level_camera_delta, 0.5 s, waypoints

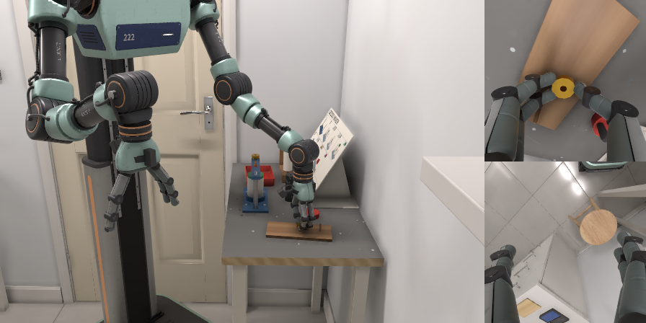R -197 379 772, 0 100 0, 64 0 77, 126, tips 0 -75 146, 12 74 147, -12 74 147. L 183 645 1216, 0 100 0, -33 0 94, 21, tips 0 19 144, 12 -20 146, -12 -18 145. Base. Camera 672, 0 34 94, 100 0 0

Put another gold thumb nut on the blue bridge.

R500500500 L494463506500478500485t500490496i500510497m500508497 B500500500
